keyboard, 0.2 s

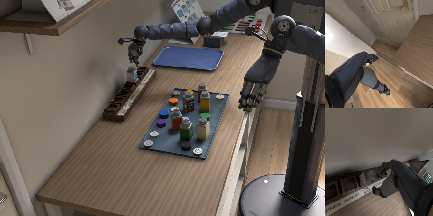R -200 857 1775, 0 100 0, -42 0 91, 45, tips 15 17 124, 24 77 125, 6 77 125, -10 41 61, -21 39 56. L 241 617 981, 0 100 0, 72 0 70, 96, tips 15 12 123, 21 -106 124, 4 -106 125, -13 -107 122, -28 -104 102. Base. Camera 1882, -4 54 84, 100 7 0

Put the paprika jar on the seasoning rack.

R> d43 r7 s21 q1 z4 little 0 1 2
